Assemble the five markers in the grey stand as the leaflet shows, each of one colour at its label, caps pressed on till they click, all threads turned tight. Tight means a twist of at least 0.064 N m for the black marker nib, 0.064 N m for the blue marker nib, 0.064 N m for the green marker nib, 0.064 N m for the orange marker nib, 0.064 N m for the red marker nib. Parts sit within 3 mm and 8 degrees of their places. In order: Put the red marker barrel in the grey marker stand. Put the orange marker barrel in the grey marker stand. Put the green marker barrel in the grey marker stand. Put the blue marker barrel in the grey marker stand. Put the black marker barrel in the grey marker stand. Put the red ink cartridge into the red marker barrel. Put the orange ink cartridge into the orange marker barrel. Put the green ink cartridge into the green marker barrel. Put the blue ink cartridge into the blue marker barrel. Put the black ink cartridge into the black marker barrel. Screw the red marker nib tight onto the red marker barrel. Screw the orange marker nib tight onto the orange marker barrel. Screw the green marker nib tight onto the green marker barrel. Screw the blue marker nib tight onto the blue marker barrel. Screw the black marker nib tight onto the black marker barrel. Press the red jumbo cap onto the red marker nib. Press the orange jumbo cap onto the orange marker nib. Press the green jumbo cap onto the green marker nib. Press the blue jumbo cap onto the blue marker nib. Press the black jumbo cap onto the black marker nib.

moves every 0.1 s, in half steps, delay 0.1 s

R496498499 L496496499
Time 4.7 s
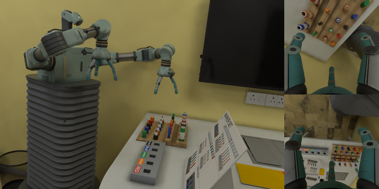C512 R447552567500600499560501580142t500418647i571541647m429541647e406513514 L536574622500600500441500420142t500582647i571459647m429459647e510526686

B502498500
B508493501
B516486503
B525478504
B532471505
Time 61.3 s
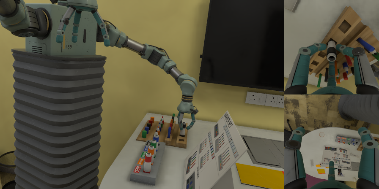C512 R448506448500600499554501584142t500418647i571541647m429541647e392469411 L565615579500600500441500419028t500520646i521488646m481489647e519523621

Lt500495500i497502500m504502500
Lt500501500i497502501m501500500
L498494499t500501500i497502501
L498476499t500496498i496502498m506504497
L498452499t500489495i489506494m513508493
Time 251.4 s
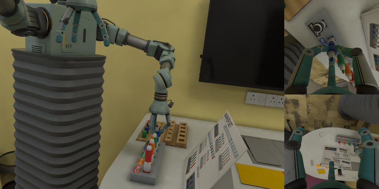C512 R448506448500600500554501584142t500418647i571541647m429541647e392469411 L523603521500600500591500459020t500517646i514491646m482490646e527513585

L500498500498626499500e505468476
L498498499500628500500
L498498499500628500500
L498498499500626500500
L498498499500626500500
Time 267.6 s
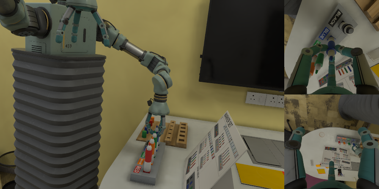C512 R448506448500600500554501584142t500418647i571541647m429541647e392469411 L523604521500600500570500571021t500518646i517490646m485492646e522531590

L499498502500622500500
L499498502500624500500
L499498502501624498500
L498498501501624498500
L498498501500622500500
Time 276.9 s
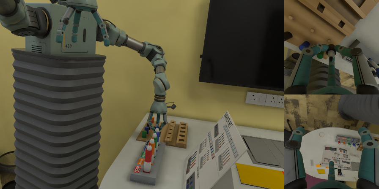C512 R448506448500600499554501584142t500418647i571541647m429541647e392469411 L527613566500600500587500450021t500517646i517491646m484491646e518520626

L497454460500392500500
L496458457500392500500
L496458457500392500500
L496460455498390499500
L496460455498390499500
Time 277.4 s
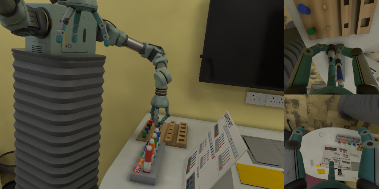C512 R448506448500600500554501584142t500418647i571541647m429541647e392469411 L527603556500600500594500533021t500517646i517491646m484491646e519522622

L495462453499390502500
L496462451500392500500e510512457
L496466451500392500500
L497472451500392500500
L497486453500390500500t500490496i487506494
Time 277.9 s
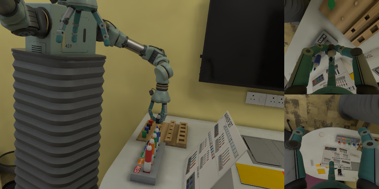C512 R448506448500600499554501584142t500418647i571541647m429541647e392469411 L526595545500600500536500593021t500517646i517491646m484491646e520525613

L497502460500392500500
L498514472500406500500
L498518487498426499500
L497512497498456499500
L498504501498480499500
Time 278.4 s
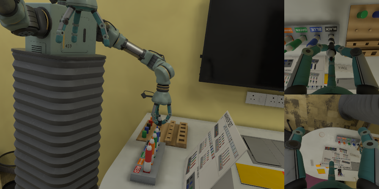C512 R448506448500600500554501584142t500418647i571541647m429541647e392469411 L526597537500600500463500593021t500517646i516491646m484491646e518533608

hold
hold
hold
L499500502
L499504502502500499500
L499508502
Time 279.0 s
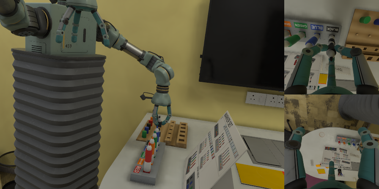C512 R448506448500600500554501584142t500418647i571541647m429541647e392469411 L526597537500600500459500591021t500517646i516491646m484491646e518534608

L500510500
L499510502
L498510501
L498510501
L498512501
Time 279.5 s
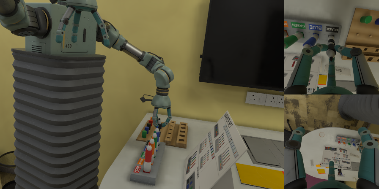C512 R448506448500600500554501584142t500418647i571541647m429541647e392469411 L526600537501600500459500591021t500517646i516491646m484491646e518535607

L498512501
L498510501
L499508502
L499504502
hold
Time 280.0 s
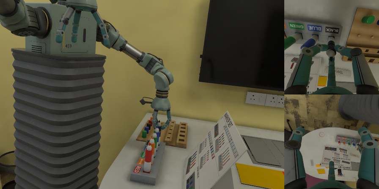C512 R448506448500600500554501584142t500418647i571541647m429541647e392469411 L526603537501600500459500591021t500517646i516491646m484491646e517537607

hold
L498500501500546500500
L499500502500592500500
L499500502500622500500
L499500502500628500500
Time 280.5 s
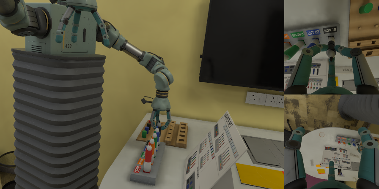C512 R448506448500600500554501584142t500418647i571541647m429541647e392469411 L526603537501600500503500600021t500517646i516491646m483491646e519533607

L499500502500630500500
L499500502501630498500e520460489
L499500502501630498500
L500500500500630500500
L498500499500628500500
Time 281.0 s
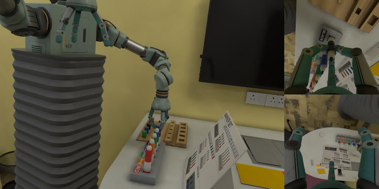C512 R448506448500600500554501584142t500418647i571541647m429541647e392469411 L526603537501600499587499549021t500517646i516491646m483491646e523525605

L498500499500628500500
L498500501500630500500
L498500501500630500500
L498500501500630500500
L498500501500628500500
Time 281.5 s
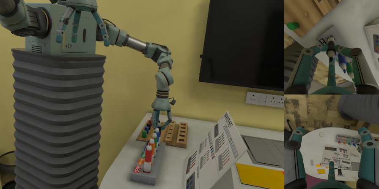C512 R448506448500600500554501584142t500418647i571541647m429541647e392469411 L526603537500600499587499451021t500517646i516491646m483491646e525518603

L498500501501628498500
L496500501501628498500
L496500501500630500500
L496498501500630500500e510466474
L498500501500630500500
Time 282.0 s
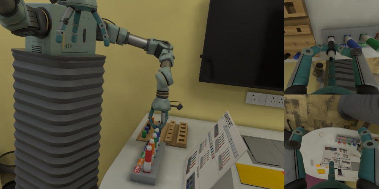C512 R448506448500600500554501584142t500418647i571541647m429541647e392469411 L526603537499600499503499400021t500517646i516491646m483491646e527511600

L498500501500630500500
L498500501500628500500
L497498503500628500500
L497498503500628500500
L497500503500630500500
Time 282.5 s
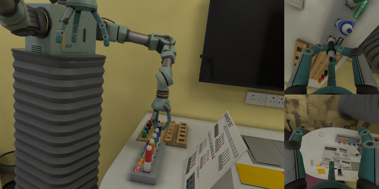C512 R448506448500600500554501584142t500418647i571541647m429541647e392469411 L526603537499600500416499445021t500517646i516491646m483491646e529504595

L497500503500630500500
L499498504501630498500e502486486
L499498504501628498500e500500492
L499500502500628500500e500502494
L499500504500628500500
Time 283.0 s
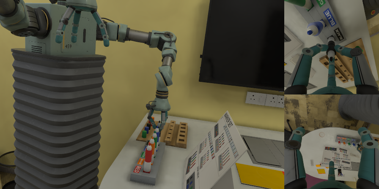C512 R448506448500600500554501584142t500418647i571541647m429541647e392469411 L526603537500600501410500543021t500517646i516491646m483491646e529501593

L499500502500630500500
L499500504500628500500
L499498502500620500500e501470467
L499498502500584500500
L499498502501542498500
